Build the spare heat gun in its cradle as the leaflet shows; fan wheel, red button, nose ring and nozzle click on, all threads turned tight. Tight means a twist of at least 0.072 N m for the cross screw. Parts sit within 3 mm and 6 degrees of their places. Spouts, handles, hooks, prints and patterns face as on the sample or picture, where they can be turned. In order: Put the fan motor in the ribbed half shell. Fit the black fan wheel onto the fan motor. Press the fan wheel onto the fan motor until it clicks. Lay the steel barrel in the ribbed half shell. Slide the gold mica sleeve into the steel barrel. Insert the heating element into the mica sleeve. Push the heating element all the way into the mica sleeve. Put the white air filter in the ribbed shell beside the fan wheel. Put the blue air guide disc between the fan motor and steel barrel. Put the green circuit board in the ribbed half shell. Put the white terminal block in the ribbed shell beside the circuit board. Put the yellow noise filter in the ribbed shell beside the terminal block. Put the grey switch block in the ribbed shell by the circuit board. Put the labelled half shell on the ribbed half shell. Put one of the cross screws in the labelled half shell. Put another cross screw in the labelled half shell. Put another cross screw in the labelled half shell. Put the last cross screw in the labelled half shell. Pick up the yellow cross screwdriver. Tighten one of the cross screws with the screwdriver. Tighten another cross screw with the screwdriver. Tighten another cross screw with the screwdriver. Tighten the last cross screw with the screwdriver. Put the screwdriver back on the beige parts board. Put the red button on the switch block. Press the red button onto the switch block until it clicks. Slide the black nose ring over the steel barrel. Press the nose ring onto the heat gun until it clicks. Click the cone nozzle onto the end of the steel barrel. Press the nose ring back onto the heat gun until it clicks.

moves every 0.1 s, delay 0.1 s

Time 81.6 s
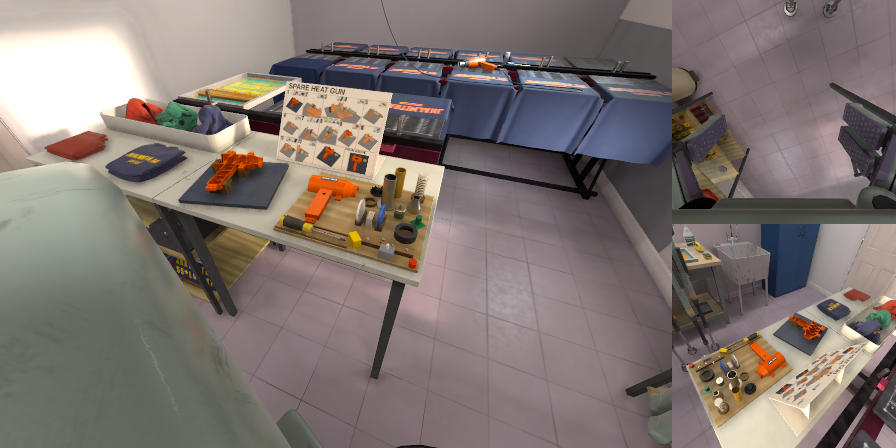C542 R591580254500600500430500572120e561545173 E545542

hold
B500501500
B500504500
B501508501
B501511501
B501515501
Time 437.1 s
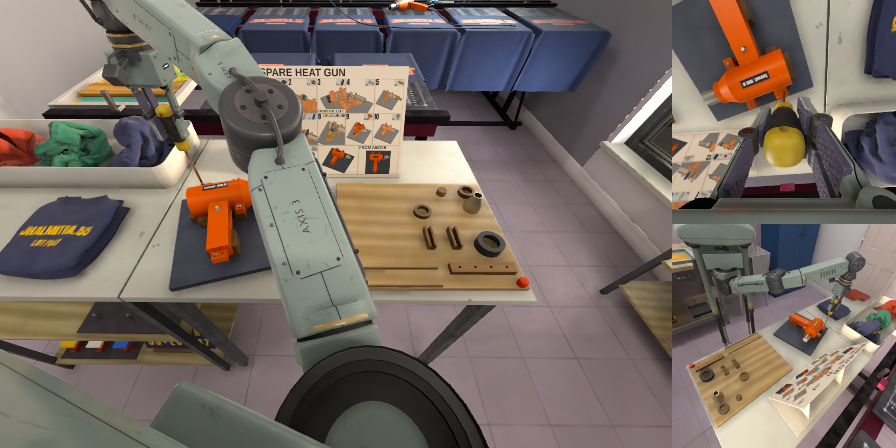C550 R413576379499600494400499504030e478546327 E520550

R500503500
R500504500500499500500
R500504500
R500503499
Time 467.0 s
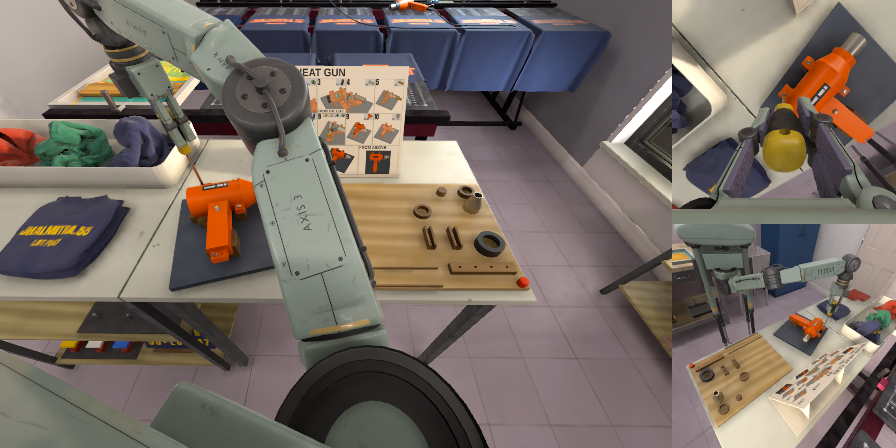C550 R414579381505600506573500431030e482541326 E520550

R501502498499557500500
R500502497500546499500
R500501498499533500500
R500499499499514500500
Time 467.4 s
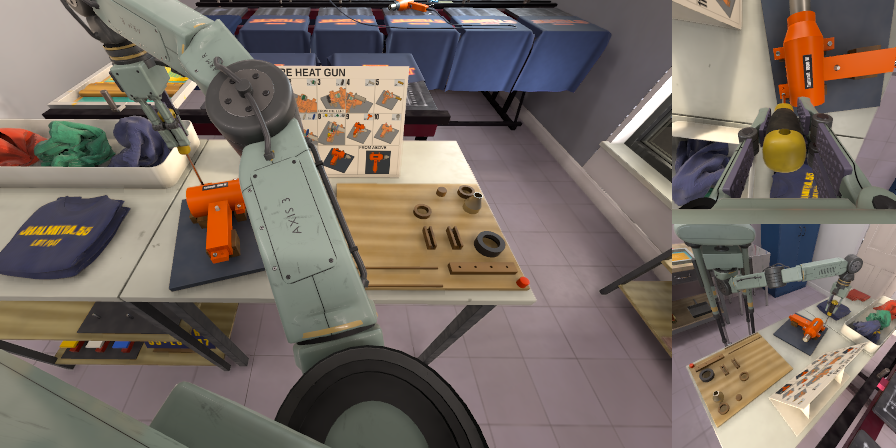C550 R414579380507600501507500400030e478541325 E520550

R500496500499497500500
R500494500499485500500
R500496500500476500500
R500498501500463500500
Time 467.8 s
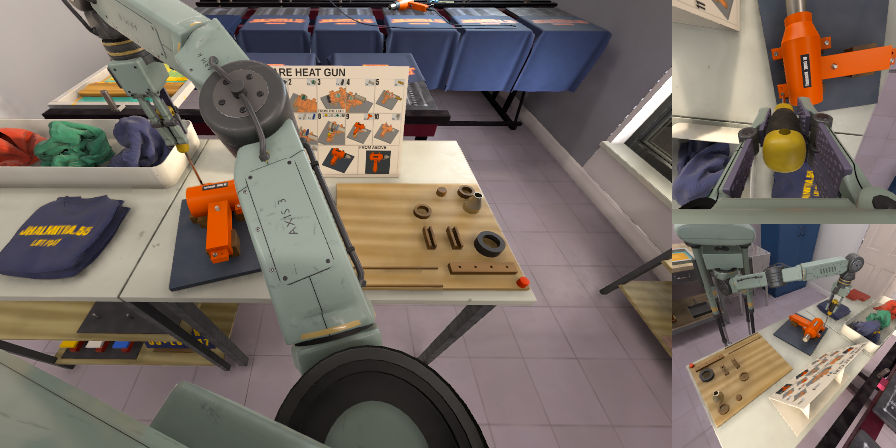C550 R414577380507600500515499401030e477541324 E520550

R499499502500452500500
R499500502500448500500
R499500501500447500500
R498500501500448501500
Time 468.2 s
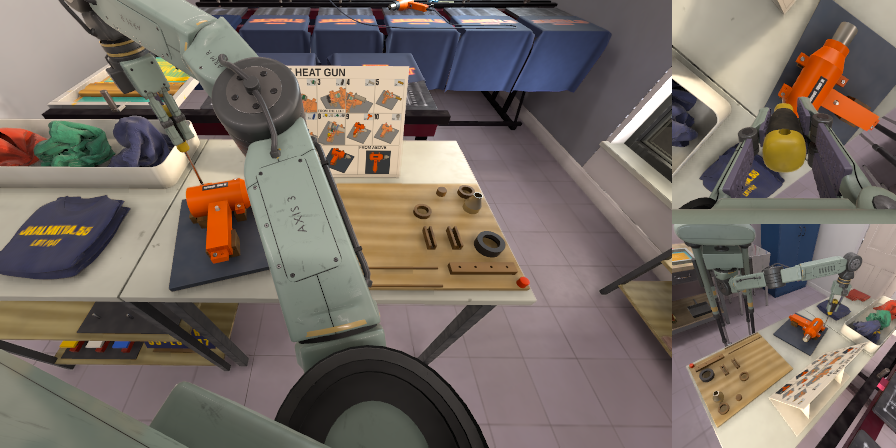C550 R414577381505600505576499435030e480541325 E520550

R498500501500448501500
R499500501500448500500
R498499500500447500500
R498499499500447500500
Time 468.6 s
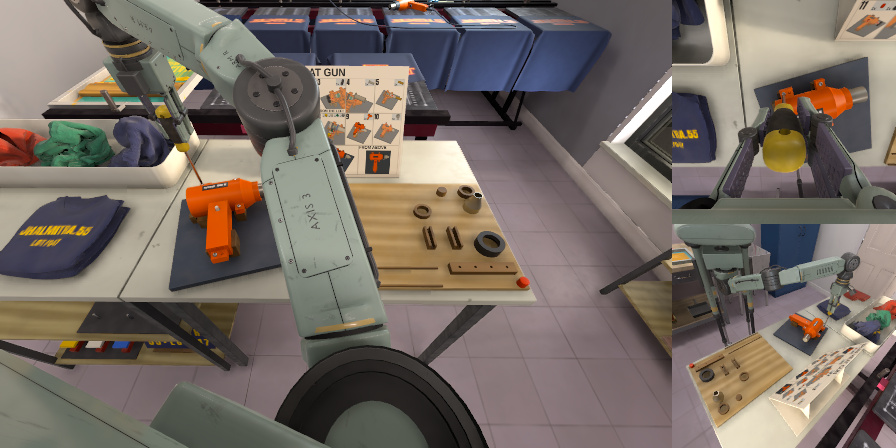C550 R413577381500600507600500498030e484541327 E520550

R498500499500447500500
R499500499500448500500
R499500499500447500500
R499500499500447500500
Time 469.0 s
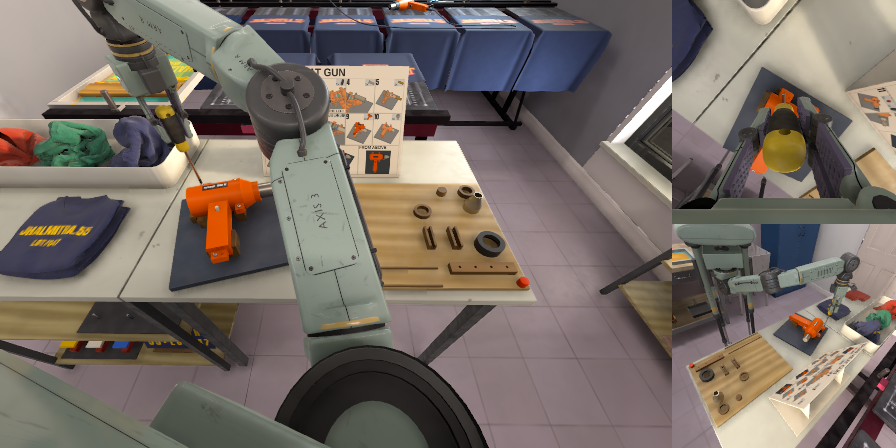C550 R412577381494600505563500577030e487543328 E520550

R500500500500450500500
R500501500500459500500
R500501499500469500500
R500502499500483500500
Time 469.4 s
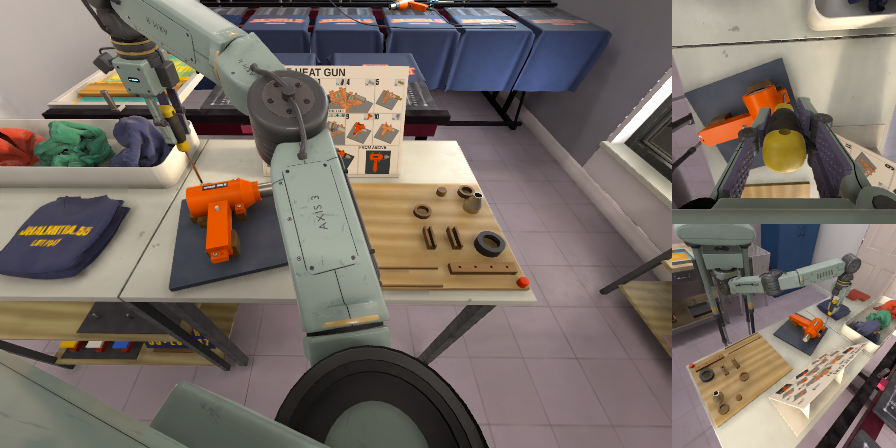C550 R412578381492600500501500600030e486545329 E520550

R500503500
R500504500
R500504500
hold
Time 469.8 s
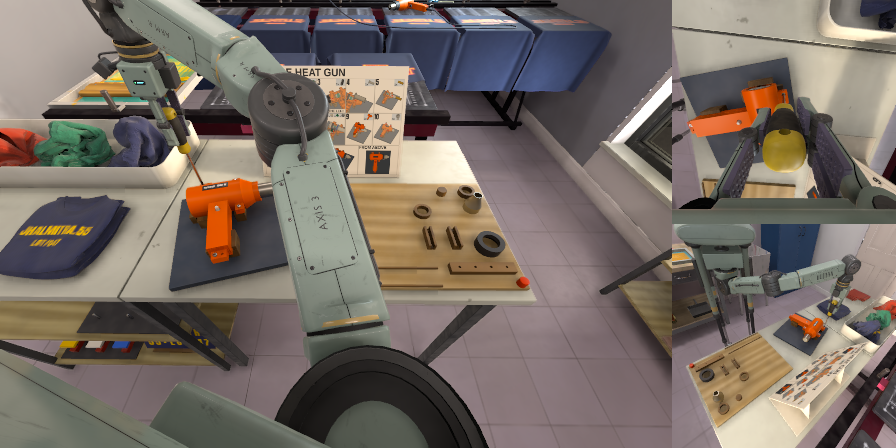C550 R412579381492600500492500600030e486546329 E520550

hold
R499502500500511500500
R499502500500523500500
R499502501500537500500
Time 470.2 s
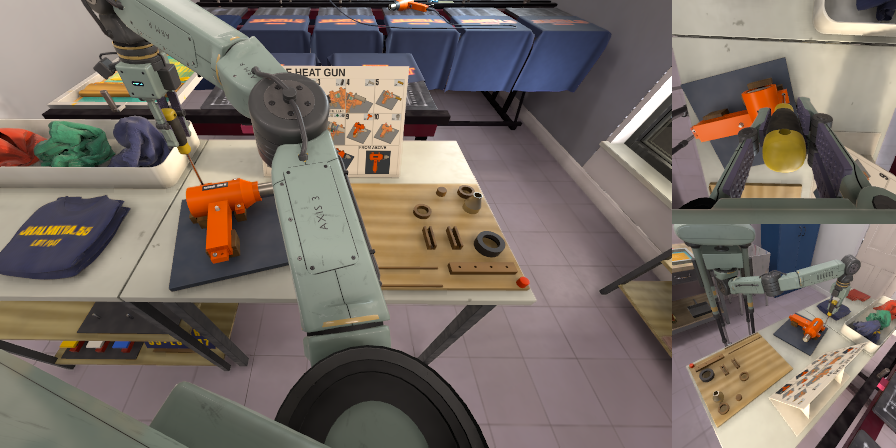C550 R412579381493600501503500600030e486546329 E520550

R500502502500547500500
R501502502500553500500
R501502501500553500500
R501502501500553500500
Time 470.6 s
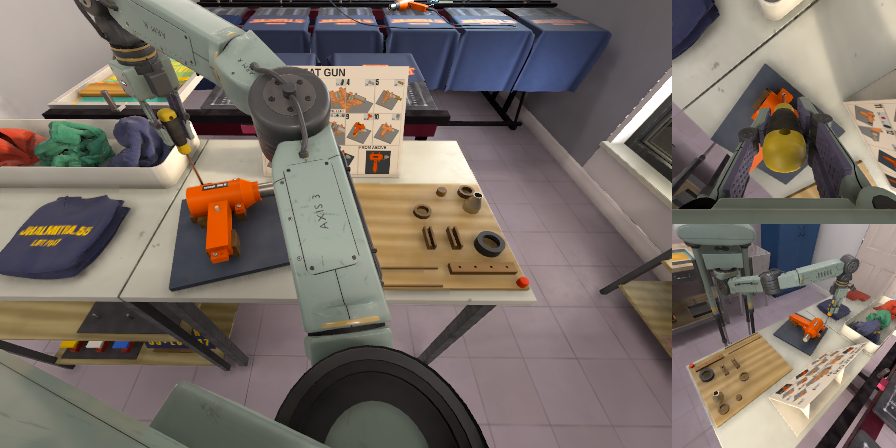C550 R412579381495600505566500575030e487544329 E520550

R501502501500554500500
R502502501500553500500
R502502500500553500500
R502502499500554500500
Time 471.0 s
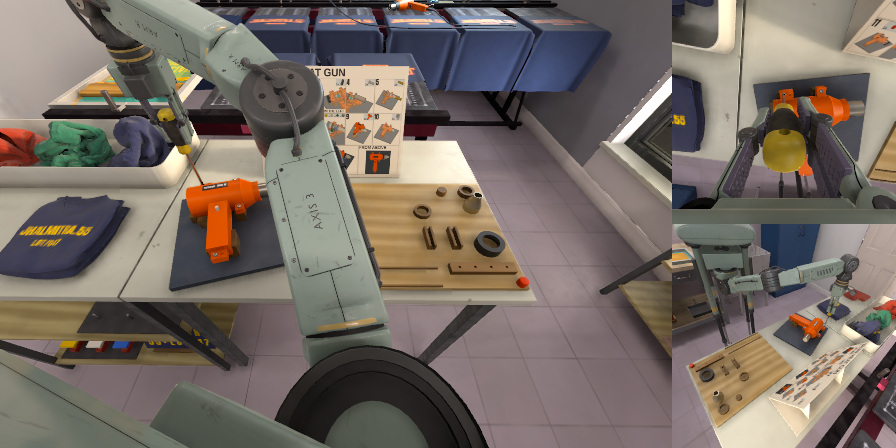C550 R413579382499600507599500516030e485542328 E520550

R501502499500551500500
R501502499499542500500
R501502499499531500500
R500502500500517500500
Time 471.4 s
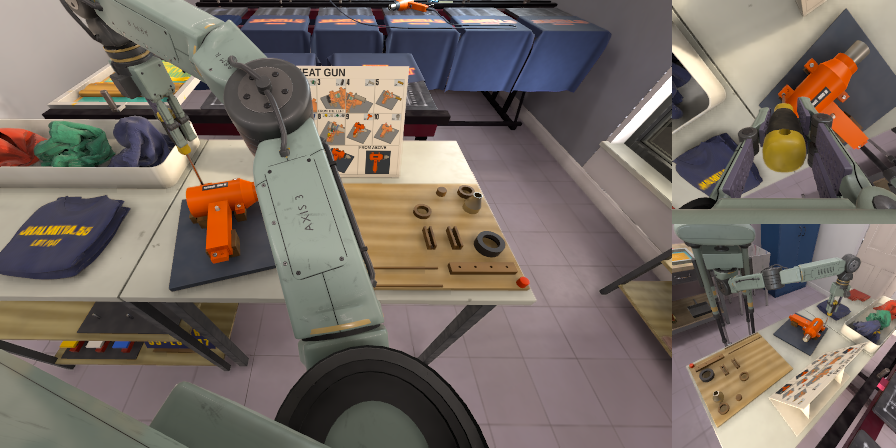C550 R414579381504600506582500443030e482541326 E520550

R500502500
hold
R500502500499502500500
hold
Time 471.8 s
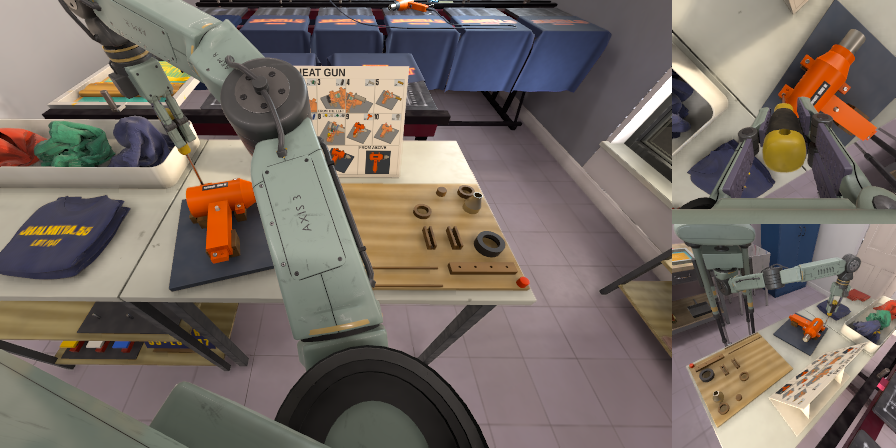C550 R414579381505600506576500435030e482541326 E520550

R500502500
hold
R500500500499500500500
R500498500500499500500
R500494500500497500500
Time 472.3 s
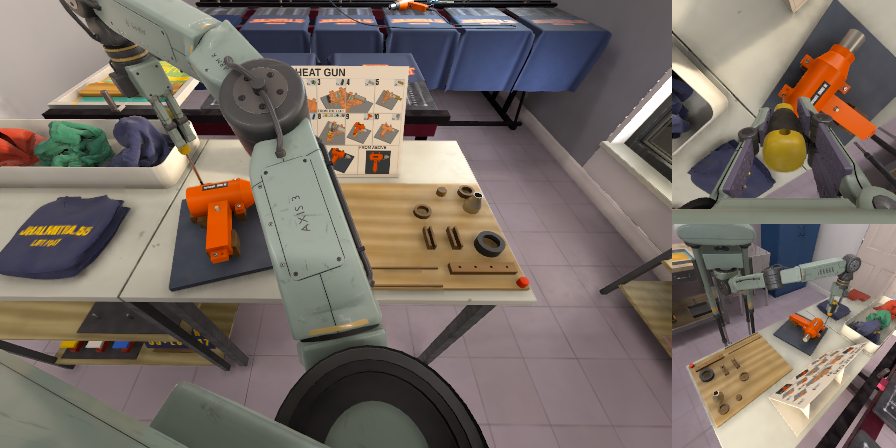C550 R414579381505600505576500435030e481541326 E520550

R500490499500495500500
R505489497503491499500
R512489496508486497508
R522491492512482495500e544484501
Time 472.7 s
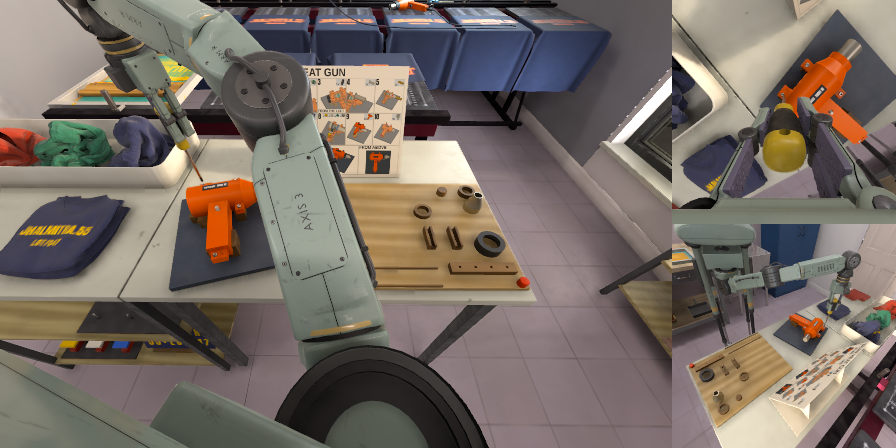C550 R415575380505599510583501444030e483539325 E520550

R529493488515480494500e554490504
R535495485518477492500e560499505
R540495482520475490500e563507504
R545495480521473488500e565504497
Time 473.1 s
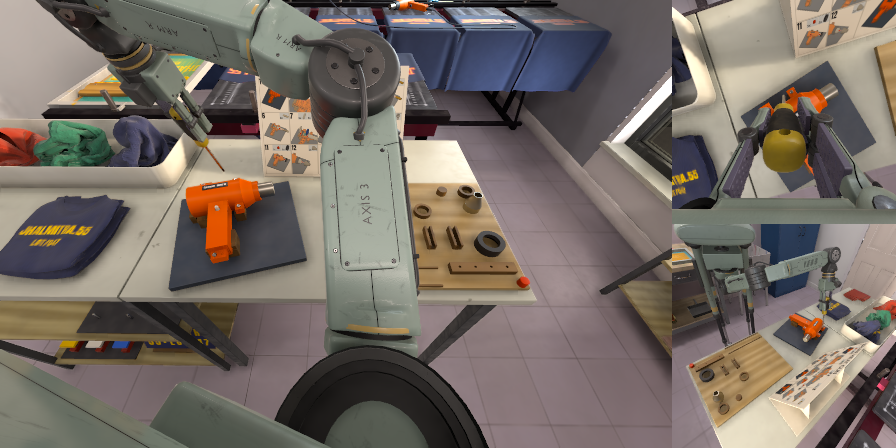C550 R429572375508592537597502475030e505535327 E520550

R551496478520472485500e565506492
R556497476520471482500e568507485
R557498478517473479500e565502476
R560501480513474476500e565500468
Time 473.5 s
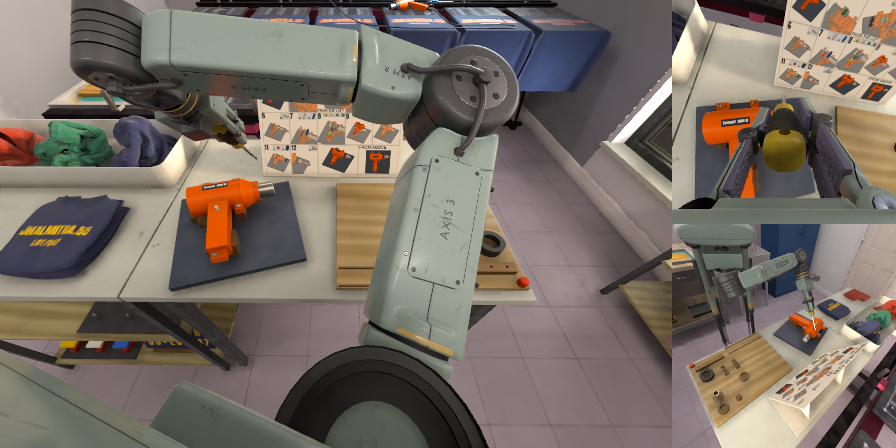C550 R451570365504574567597481515030e534537323 E520550

R563504484508476473500e562502462
R565507489503477470500e559506458
R564509492497480470500e552509458
R564512491491483472500
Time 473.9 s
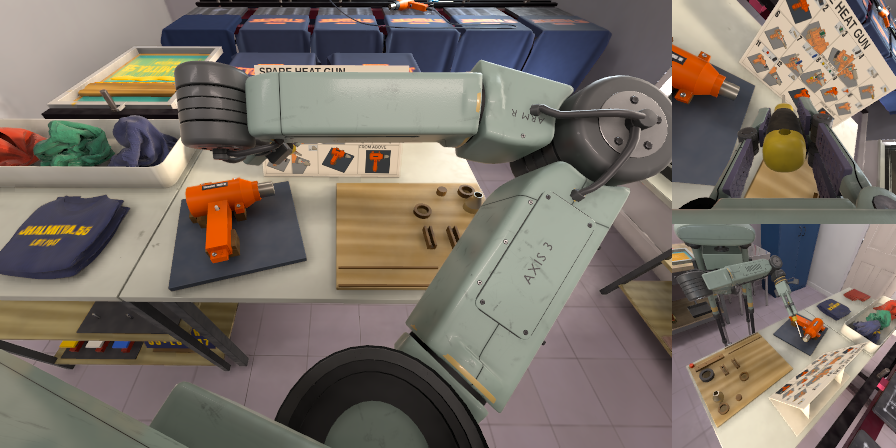C550 R479572359506564576570442543030e562539307 E520550

R562513485485486475500
R562514478480488477500
R558514472477490481500
R556516468474490483500e520504461
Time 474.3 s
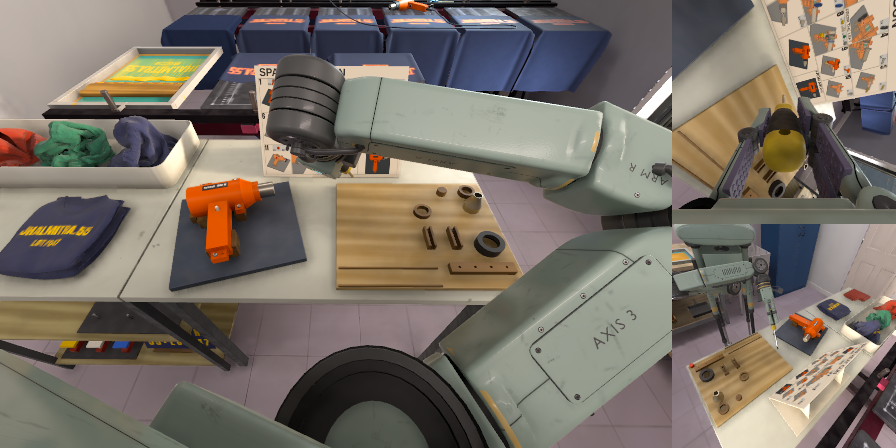C550 R506578351516577562535437569030e580543288 E520550

R553515464472491484500
R551515460470491485500
R548516456468492487500e506490468
R543517456468493488500e502485472
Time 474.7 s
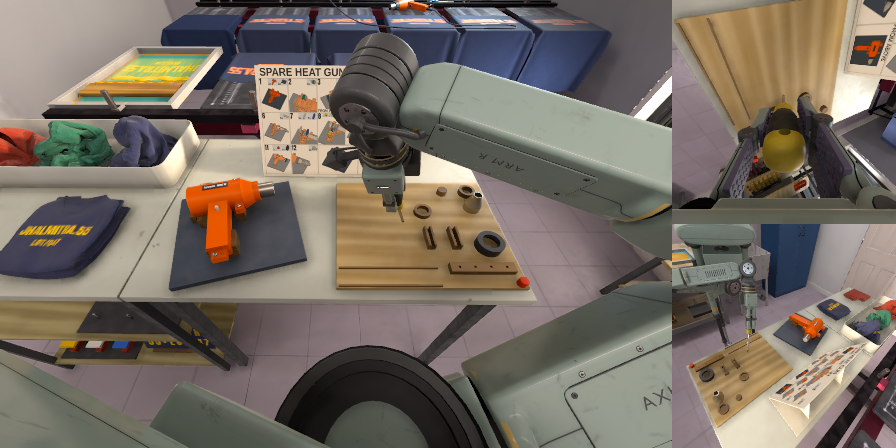C550 R528585335528591530512466593030e587545272 E520550

R532518463473494488500e497487488
R518520474480496488500
R503520487489499490500
R493518496
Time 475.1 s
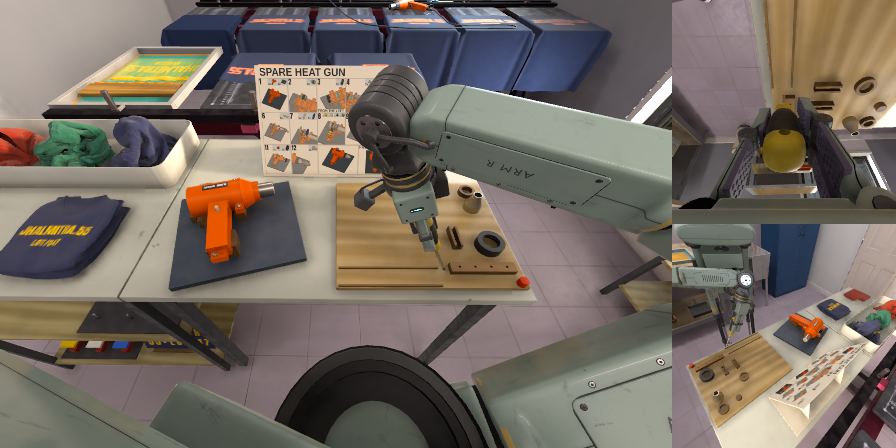C550 R540593321542591500501499600030e587540265 E520550

R485516500500500504500
R480515501501500512500
R477515501500500514500
R476516501500500514500
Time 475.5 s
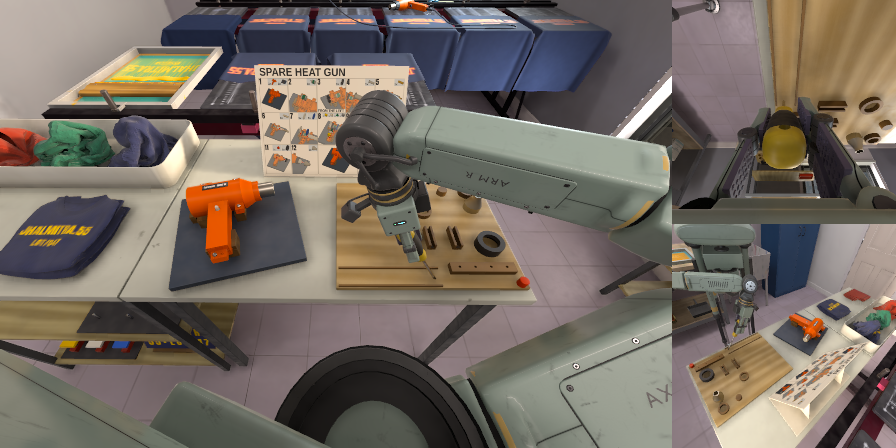C550 R533600320535594500502500600031e587542270 E520550

R476518501500500511500
R478520500500500508500
R480522500500500508500
R483523500501500509500
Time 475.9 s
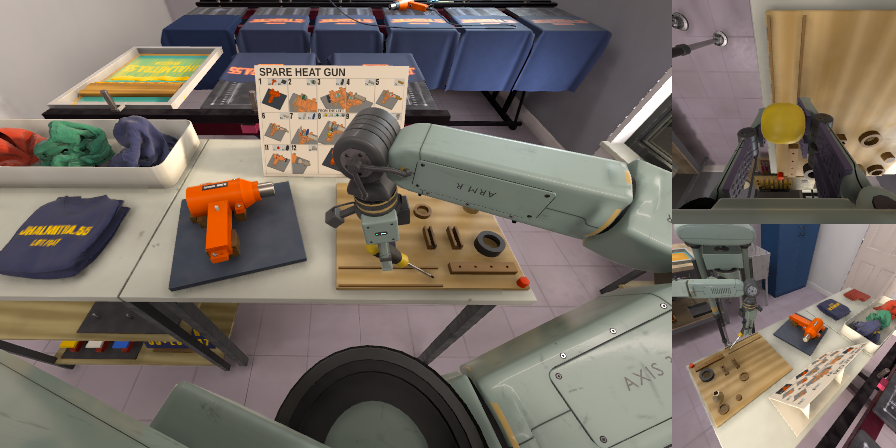C550 R523609321521598499501500600031e588549274 E520550

R485524500501500510500
R487524500500500510500
R490521500500500509500
R492518500500500508500
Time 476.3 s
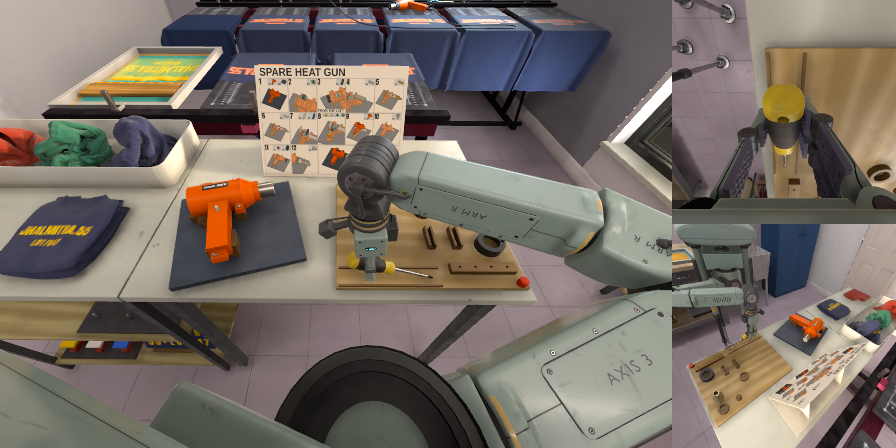C550 R517619321508600500501500600031e590558276 E520550

R495513500500500505500
R497510500500500503500
R498507500500500502500
R499504500
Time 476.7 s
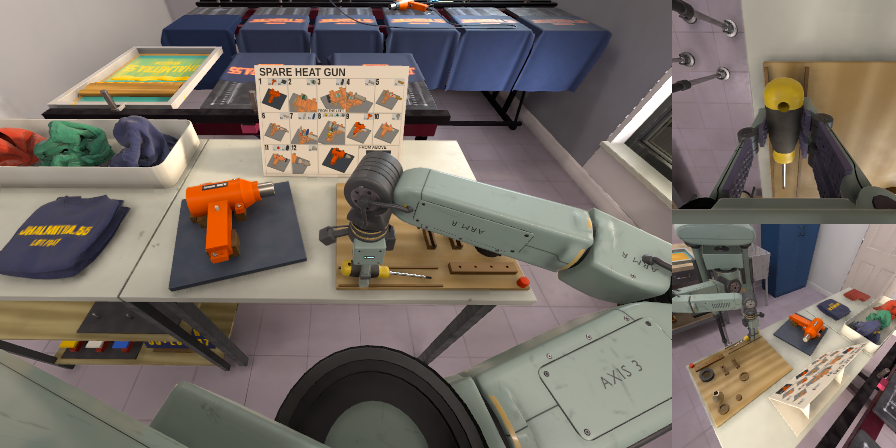C550 R515625321501600500501500600031e592564274 E520550

R499502500500500501500
hold
hold
R500500500500500501520
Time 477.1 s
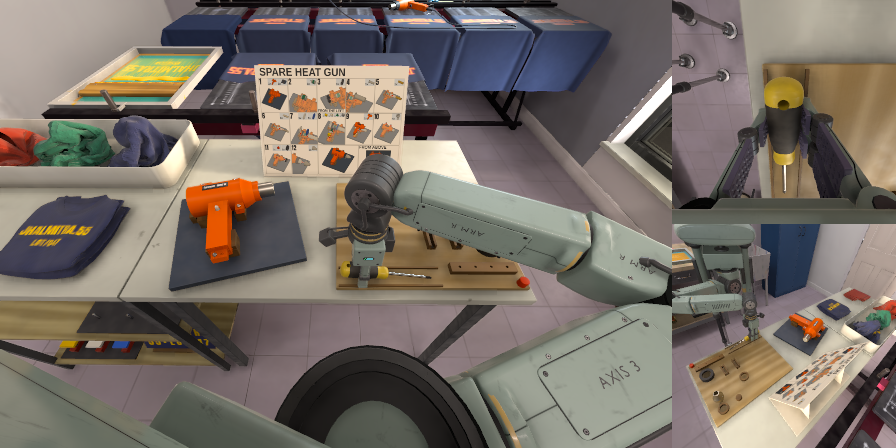C550 R515625321501600500501500600030e592565274 E520550

hold
hold
hold
hold
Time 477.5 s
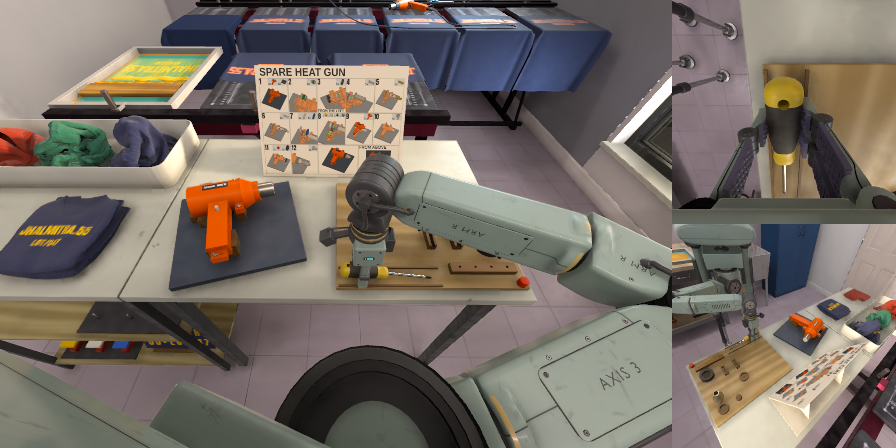C550 R515625321500600500502500600030e592566274 E520550

hold
hold
hold
hold
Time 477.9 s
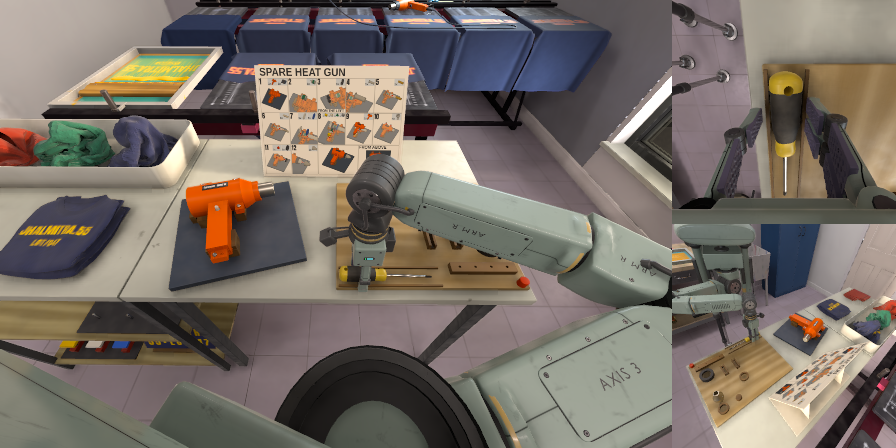C550 R515625321500600500501500600051e592566274 E520550

hold
R500496500
R501491500
R501484500
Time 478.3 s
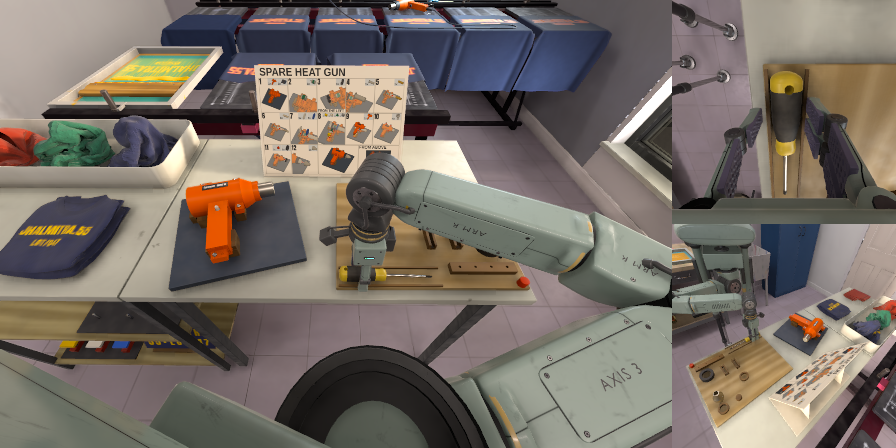C550 R515625321500600500501500600051e592566274 E520550

R503479500500502500500
R513479500500506500500
R525483499500512500488
R541491498500520500500
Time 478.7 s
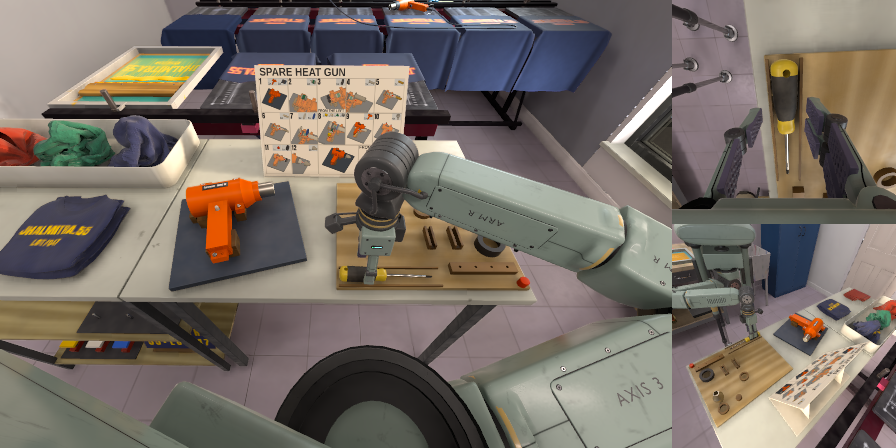C550 R519616321500600500508500600051e593562270 E520550

R554498497500526500500
R562503497500530500500
R566505497500532499500
R567505497500532499500
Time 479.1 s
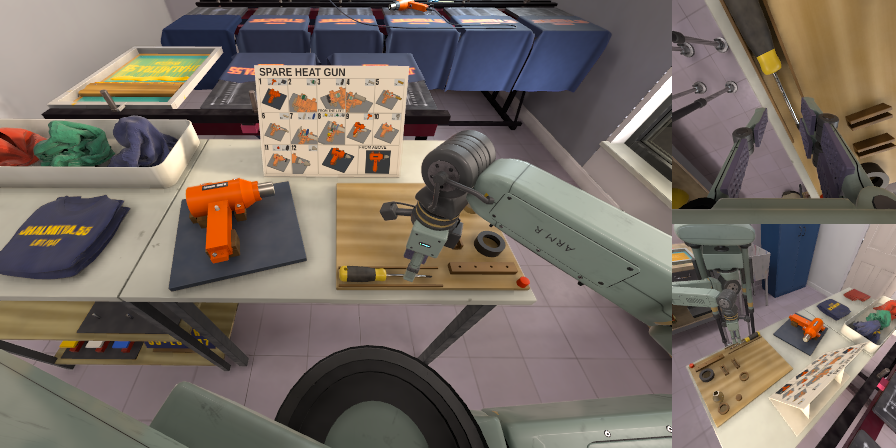C550 R543615319499600500547500588039e596563249 E520550

R567505497500532499500
R568505497500533499500e497506469
R567506497500533499500
R563506497500530499500
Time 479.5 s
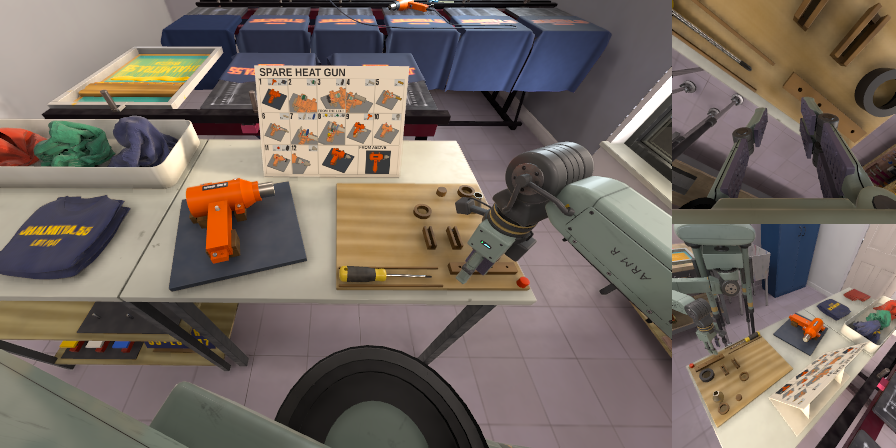C550 R569617318499600500580500560039e595565231 E520550

R557505498500527499500
R547503499500522499500
R537503499500518499500
R524502500500512499500
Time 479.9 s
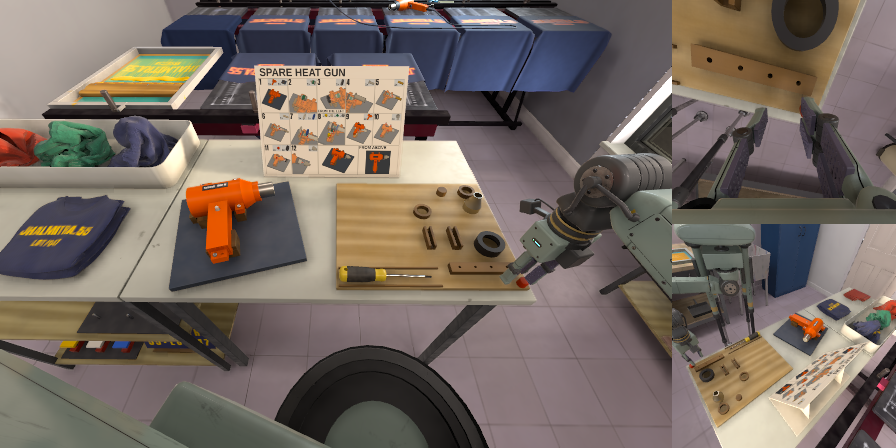C550 R596619317499600500598501521039e594566226 E520550

R515501500500507499500
R506500501500503499500
R502500501
hold
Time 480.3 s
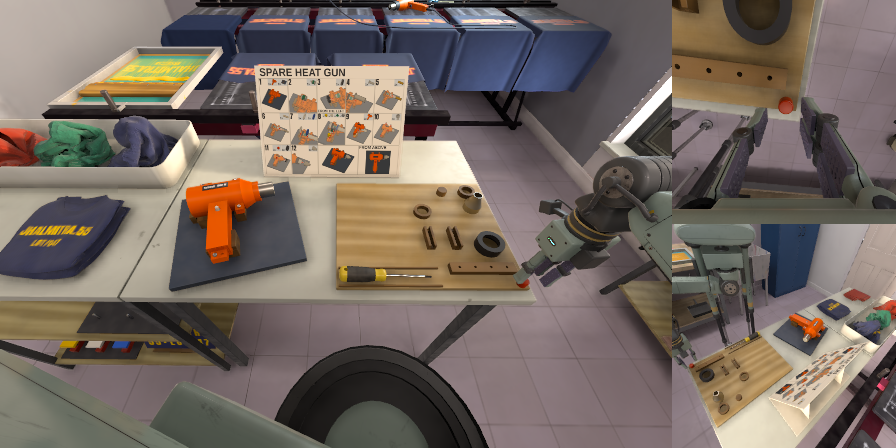C550 R601620316500600500599500511039e594566226 E520550

hold
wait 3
R499500501
hold
hold
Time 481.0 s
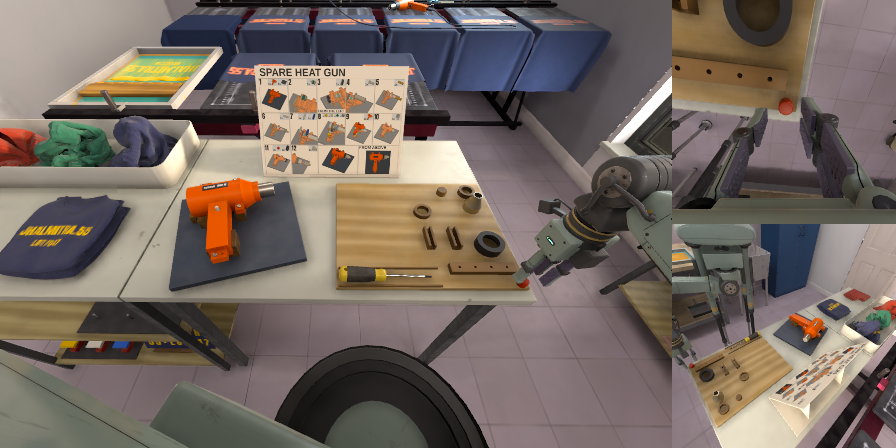C550 R601620317500600500599500511039e594566227 E520550

hold
R501509500
R502517501
R502516501
R501510500
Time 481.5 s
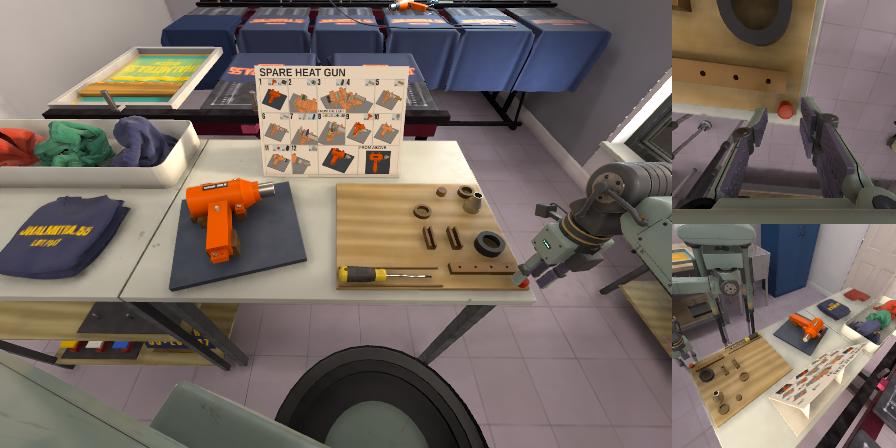C550 R602624317500600500599500511039e594568227 E520550

hold
R500501500
hold
R500500500500500500476
hold
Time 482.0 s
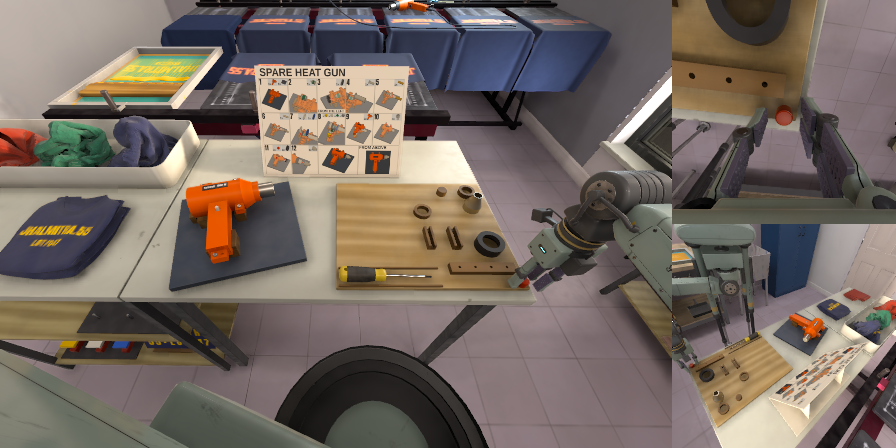C550 R602626317500600500599500511039e594569227 E520550

hold
hold
hold
hold
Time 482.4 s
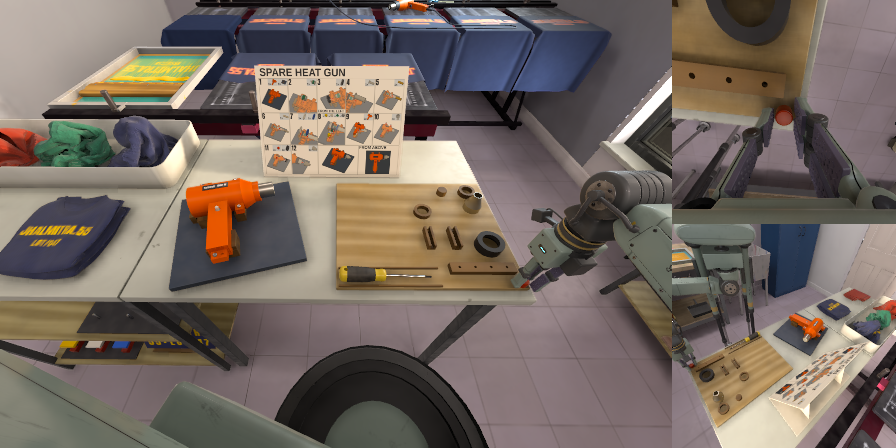C550 R602626317500600500599500511019e594569227 E520550

hold
R500500500500500500495
hold
hold
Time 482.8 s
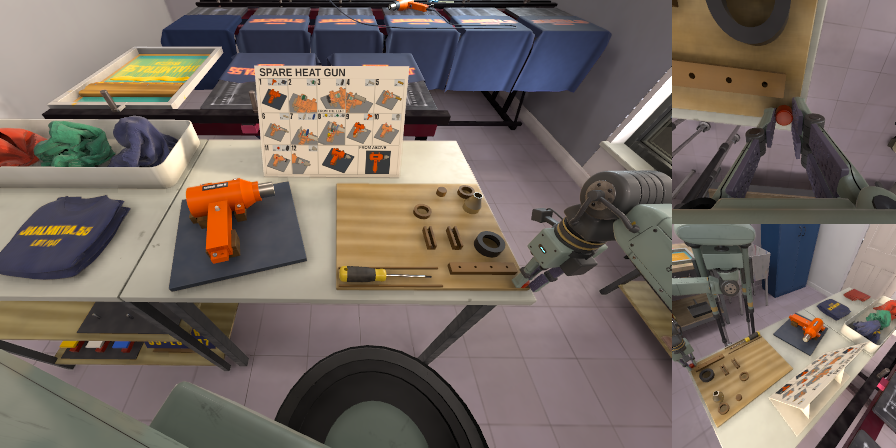C550 R602626317500600500599500511018e594569227 E520550

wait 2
R500497500
R500492500
R499486500
R497481501
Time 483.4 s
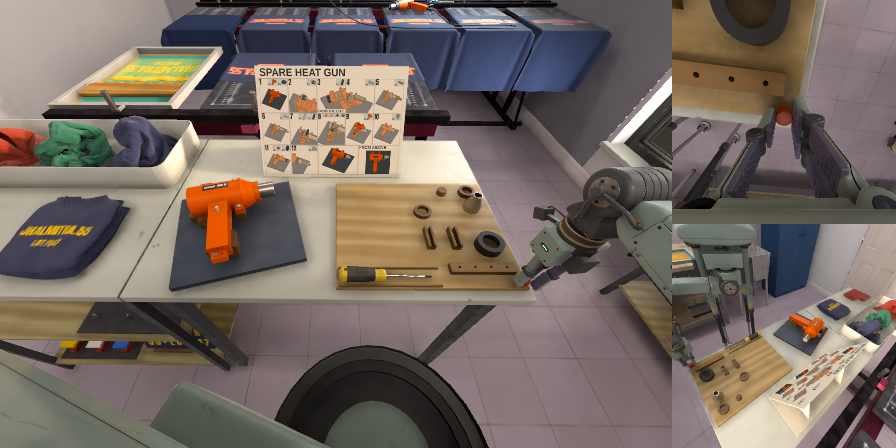C550 R602624317500600500599500511018e594568227 E520550

R487480503
R475481506
R459486510500499500500
R446490513500498500500
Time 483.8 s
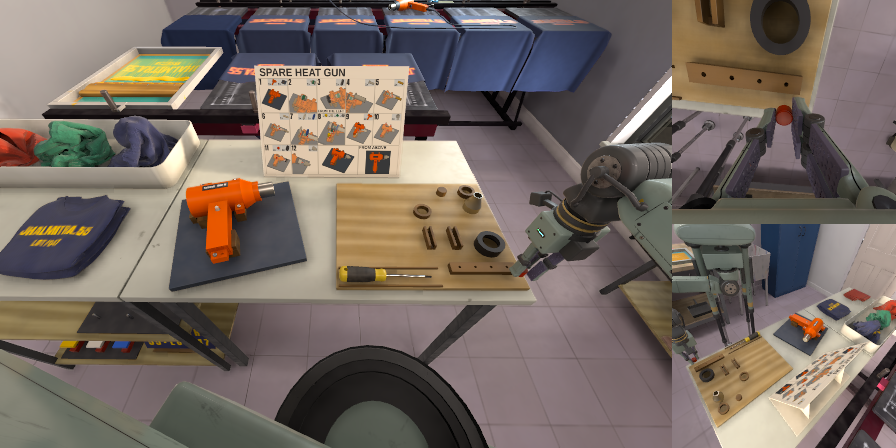C550 R594616319500600500599500511018e594564228 E520550

R438494514
R436495515500499501500
R434495516500498501500
R434495516500498501500e500492541
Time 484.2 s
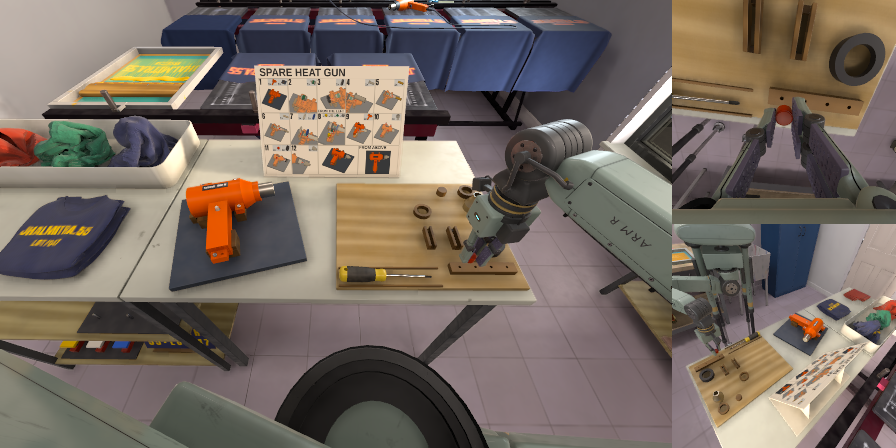C550 R567613325501600500599499513018e594559237 E520550

R435495515500498501500
R434494515
R435494516500499501500
R434495516500498501500
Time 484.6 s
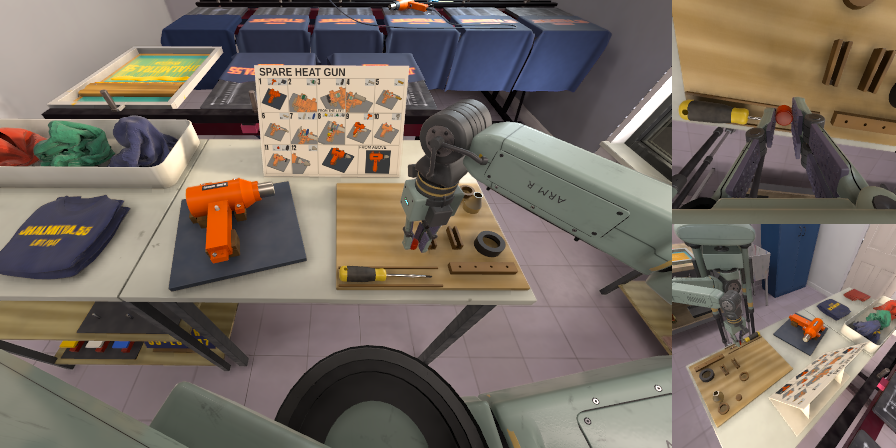C550 R538610332501600500599499516018e593553257 E520550

R434495516
R434495516500498501500
R433495516501498501500e471502562
R435495516501498500500e467508561
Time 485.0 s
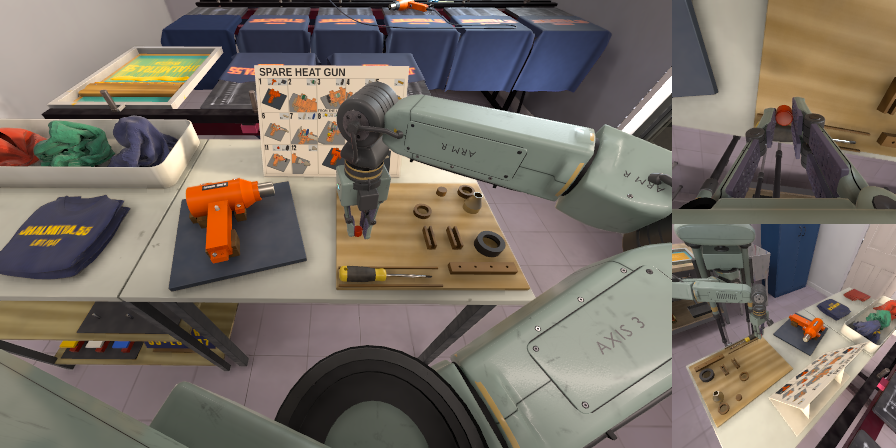C550 R512608338500600499598500519018e583546283 E520550

R434495516e459500557
R434494516500499501500
R435494516501498501500
R434494516501498501500e447508546
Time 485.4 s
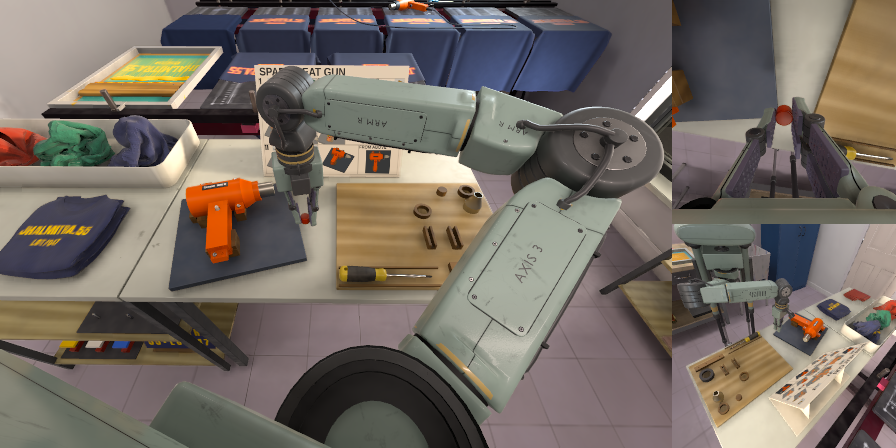C550 R480605346500600499598500521018e566546308 E520550

R434495516501498501500e445513542
R434496516e441506534
R439495515501499500500
R445495514501498500500
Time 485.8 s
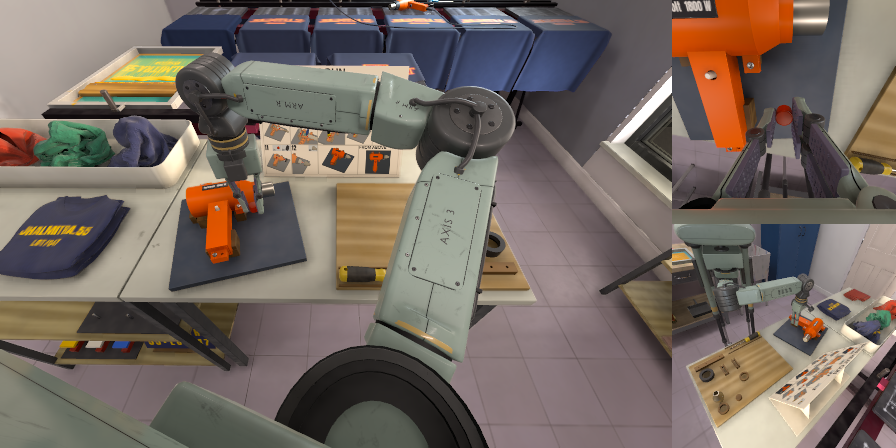C550 R451603352501600499597500523018e541548326 E520550

R455496512
R467497509
R477498507
R487499504500499501500
